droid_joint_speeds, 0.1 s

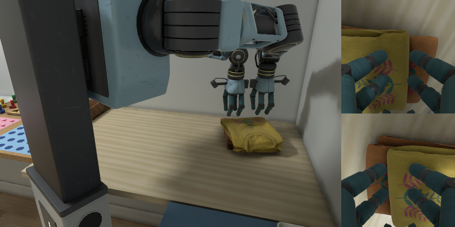R joints 88 13 -115 47 -72 65 -17, 618 -127 107, 6 6 -100, -66 -74 -9, 26, tips 19 -21 131, 19 21 131, -19 21 131, -19 -21 131. L joints 76 -8 -92 48 -105 82 107, 533 -55 107, 6 6 -100, 66 75 9, 26, tips 19 21 131, 19 -21 131, -19 -20 131, -19 20 131. Torso joints 756. Base. Camera -267 -528 465, 65 66 -38, 71 -71 -2

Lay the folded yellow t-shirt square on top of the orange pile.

[0.11, 0.03, -0.05, 0.09, 0.06, 0.04, 0.03, 0.77, 0.000, 0.000, 0.000, 0.000, 0.000, 0.000, 0.000, 0.000, 0.000, 0.000, 0.000, 0.000, 0.05, 0.03, 0.09, 0.07, -0.02, 0.10, 0.01, 0.77, 0.000, 0.000, 0.000, 0.000, 0.000, 0.000, 0.000, 0.000, 0.000, 0.000, 0.000, 0.000, -0.037, 0.000, 0.000, 0.00]
